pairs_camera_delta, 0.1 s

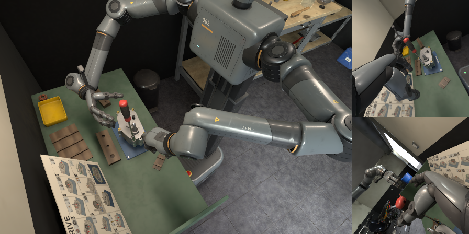R -227 -35 797, 99 16 1, -13 81 -57, 96, tips 17 -13 121, 29 106 123, 6 107 125, -18 107 121. L -55 105 707, -11 56 82, 78 56 -28, 58, tips 17 -10 124, 27 -84 124, 6 -84 124, -13 -40 67. Base. Camera 1807, 10 -57 -82

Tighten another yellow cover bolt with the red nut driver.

R: position x=+5 y=+0 z=+2 rotation rx=-1.5 ry=+1.1 rz=+0.0 grip=-7 thumb thumb_x=+0 thumb_y=+12 thumb_z=+2 index index_x=-1 index_y=-9 index_z=+1 middle middle_x=+0 middle_y=-4 middle_z=-1 ring ring_x=+0 ring_y=-5 ring_z=+0 | L: position x=+0 y=+0 z=+0 grip=-1 thumb thumb_x=+0 thumb_y=+0 thumb_z=+0 index index_x=+0 index_y=+0 index_z=+0 middle middle_x=+0 middle_y=+0 middle_z=+0 ring ring_x=+0 ring_y=+0 ring_z=+0 | base forward=+0 left=+0 turn_left=+0.0
